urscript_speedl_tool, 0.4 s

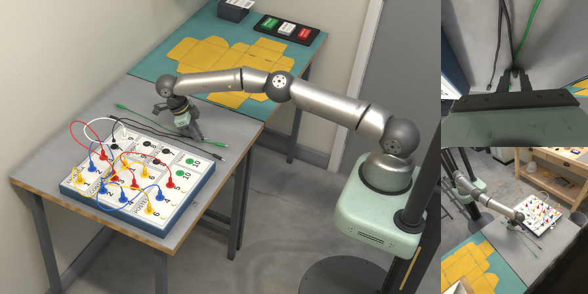R -7 1268 1467, 47 88 -4, 9 0 100, 20. Camera 1284, 4 67 74, 100 -6 0

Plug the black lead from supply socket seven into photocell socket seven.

speedl(in_tool([0.000, 0.000, 0.000, 0.00, 0.00, -0.01]), a=5)
rq_move(255)
